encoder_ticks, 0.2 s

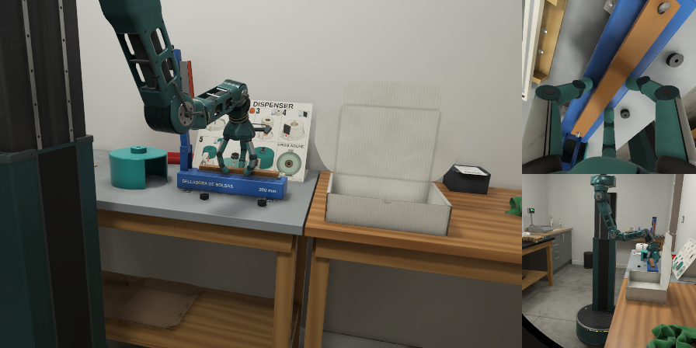R joints -74 18 87 11 -67 164, 189 456 80, 0 0 -100, 0 -100 0, 58, tips 0 -37 152, 32 19 153, -32 19 153. Torso joints 796. Base. Camera 490 -659 373, -19 95 -26, 98 21 4
1202,2253,3039,2169,1289,3910,58,0,-37,152,32,19,153,-32,19,153,796,0,0,2048

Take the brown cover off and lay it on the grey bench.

1202,2251,3042,2169,1289,3910,54,0,-34,152,29,17,153,-29,18,153,796,0,0,2048
